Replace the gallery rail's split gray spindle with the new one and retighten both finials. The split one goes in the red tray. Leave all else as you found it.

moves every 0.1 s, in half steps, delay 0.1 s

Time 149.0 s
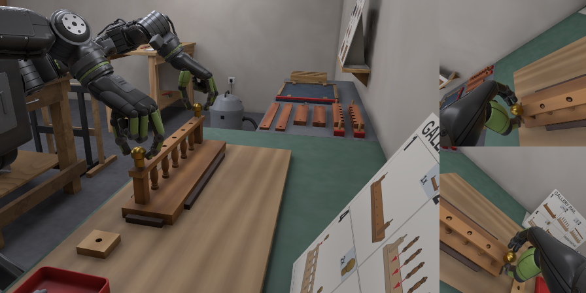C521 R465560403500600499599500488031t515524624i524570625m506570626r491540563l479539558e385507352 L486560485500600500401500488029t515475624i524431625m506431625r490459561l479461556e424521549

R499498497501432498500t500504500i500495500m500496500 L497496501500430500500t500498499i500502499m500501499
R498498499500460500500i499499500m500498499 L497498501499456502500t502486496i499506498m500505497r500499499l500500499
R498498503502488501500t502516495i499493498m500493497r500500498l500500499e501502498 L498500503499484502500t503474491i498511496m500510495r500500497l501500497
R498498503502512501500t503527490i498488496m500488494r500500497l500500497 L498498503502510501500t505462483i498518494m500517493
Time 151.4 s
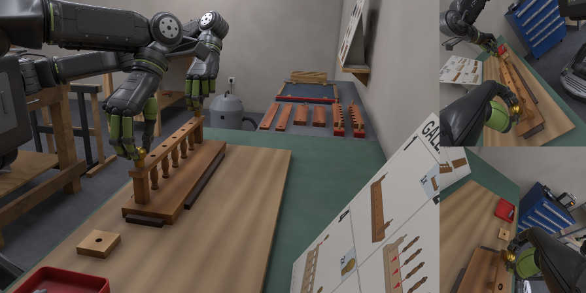C521 R465560402500600499451499413020t515529624i524564625m506564625r490543556l478541551e409506393 L486560484500600499527501596018t514469624i524436625m505436624r490457556l478458551e433535537

R497500501500490500500t500503500i500498500m500498500 L496500500501490498500t501494498i499503499m500503499
R497500501500476500500t499499500i500501500m500501500 L496500500501476498500t500501500i500499500m500499500
R497500501502450501500t499497500i500503500m500503500 L497500501500450500500t500503500i500497500m500497500e482500552
R498500499502422501500t499495500i500504500m500505500 L499500502502426501500t501504500i500496500m500496500
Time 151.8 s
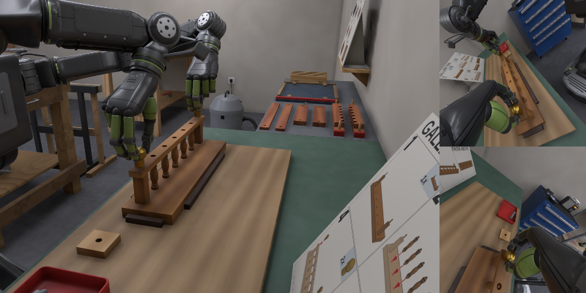C521 R465560402500600499459499409021t516528624i524565626m506564626r490543556l478541551e408505392 L486560484501600499519500598020t513471624i524436625m505435625r490457556l478458551e432535541

R498498499501406498500 L497498501500410500500i500497500
R497496498499402497500m500503500e455474438 L497496498498402499500
R497496498500404500500r500500503l500499504 L497496498498400499500m500500499e468476544
R497498498500404500500m501501500r500499504l500499503 L497496498498404499500t500501500m500501500
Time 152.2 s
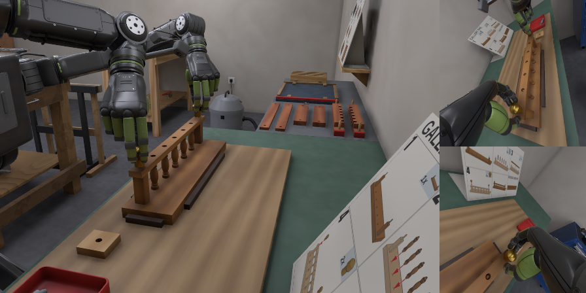C521 R465561402500600500524500403030t515524624i524569626m506569626r490543556l478541551e399498380 L486561485499600501457499590028t514475624i524431625m505432625r490457556l478458551e425534555

R499498497500406500500r500496505l501498506 L499496497498406499500m501500500r500501502l500501501
R499498497500406500500i500501500r500498505 L500498496498404499500i500501500e500462484
R498498499500406500500r500500504l500500503 L498498496500404500500t501501500m500499500r500501502
R497500498500402500500r500501503l500500502e461542423 L497496498500400500500i500499500r500502503l500500503e517458450
